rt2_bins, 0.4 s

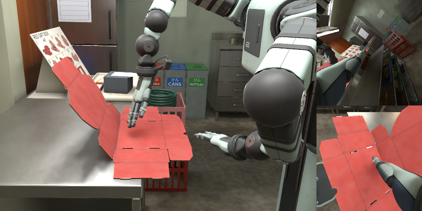R 404 -4 925, -55 -16 -82, 75 32 -57, 25, tips 46 87 62, 22 121 82, 4 129 86, -15 122 82. L 230 97 818, 21 -39 -90, -42 79 -44, 24, tips 47 -87 62, 23 -121 81, 4 -127 88, -15 -122 82. Base. Camera 426 907 1244, -3 -95 -31, -100 2 2

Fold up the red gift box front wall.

0 125 130 141 103 170 109 178 128 128 128 128 128 128 128 128 128 128 128 128 126 127 127 128 128 128 179 128 128 128 128 128 128 128 128 128 128 128 128 128 128 128
